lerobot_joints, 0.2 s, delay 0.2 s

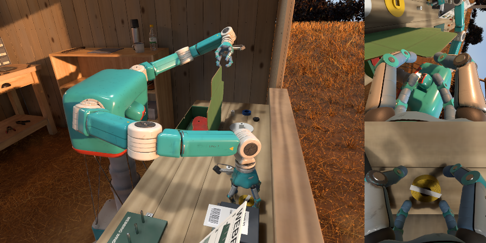R joints 87 54 -85 56 100 -79 -18, 619 -369 822, 5 0 -100, 80 61 4, 74, tips 0 -44 123, 44 0 123, 0 44 123, -43 0 123. L joints 92 64 -53 57 -34 97 -21, 534 251 1132, -12 -85 -51, 65 -45 61, 40, tips 0 27 123, 27 0 123, 0 -27 123, -26 0 123. Torso joints 324. Base. Camera 540 -960 1401, -17 88 -45, 98 17 -5
{"right_j1.pos": 87.2, "right_j2.pos": 54.0, "right_j3.pos": -84.9, "right_j4.pos": 56.5, "right_j5.pos": 99.6, "right_j6.pos": -78.6, "right_j7.pos": -17.6, "right_grip.pos": 59, "right_thumb_x.pos": 0.0, "right_thumb_y.pos": -43.8, "right_thumb_z.pos": 123.1, "right_index_x.pos": 43.6, "right_index_y.pos": 0.0, "right_index_z.pos": 123.0, "right_middle_x.pos": 0.0, "right_middle_y.pos": 43.9, "right_middle_z.pos": 123.1, "right_ring_x.pos": -43.2, "right_ring_y.pos": 0.0, "right_ring_z.pos": 123.1, "left_j1.pos": 91.6, "left_j2.pos": 63.7, "left_j3.pos": -53.3, "left_j4.pos": 57.2, "left_j5.pos": -33.7, "left_j6.pos": 97.0, "left_j7.pos": -21.1, "left_grip.pos": 32, "left_thumb_x.pos": 0.0, "left_thumb_y.pos": 26.8, "left_thumb_z.pos": 123.5, "left_index_x.pos": 26.8, "left_index_y.pos": 0.0, "left_index_z.pos": 123.4, "left_middle_x.pos": 0.0, "left_middle_y.pos": -26.8, "left_middle_z.pos": 123.4, "left_ring_x.pos": -26.4, "left_ring_y.pos": 0.0, "left_ring_z.pos": 123.4, "t1.pos": 323.9, "forward.pos": 0.0, "left.pos": 0.0, "turn_left.pos": 0.0}

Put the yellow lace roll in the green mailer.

{"right_j1.pos": 86.6, "right_j2.pos": 53.1, "right_j3.pos": -84.8, "right_j4.pos": 55.1, "right_j5.pos": 99.3, "right_j6.pos": -78.1, "right_j7.pos": -18.2, "right_grip.pos": 57, "right_thumb_x.pos": 0.0, "right_thumb_y.pos": -41.7, "right_thumb_z.pos": 123.1, "right_index_x.pos": 41.7, "right_index_y.pos": 0.0, "right_index_z.pos": 123.0, "right_middle_x.pos": 0.0, "right_middle_y.pos": 42.0, "right_middle_z.pos": 123.1, "right_ring_x.pos": -41.4, "right_ring_y.pos": 0.0, "right_ring_z.pos": 123.2, "left_j1.pos": 91.6, "left_j2.pos": 63.6, "left_j3.pos": -53.4, "left_j4.pos": 57.1, "left_j5.pos": -33.7, "left_j6.pos": 97.0, "left_j7.pos": -21.1, "left_grip.pos": 32, "left_thumb_x.pos": 0.0, "left_thumb_y.pos": 26.3, "left_thumb_z.pos": 123.6, "left_index_x.pos": 26.7, "left_index_y.pos": 0.0, "left_index_z.pos": 123.5, "left_middle_x.pos": 0.0, "left_middle_y.pos": -26.7, "left_middle_z.pos": 123.5, "left_ring_x.pos": -26.7, "left_ring_y.pos": 0.0, "left_ring_z.pos": 123.5, "t1.pos": 323.9, "forward.pos": 0.3, "left.pos": 0.0, "turn_left.pos": 0.0}
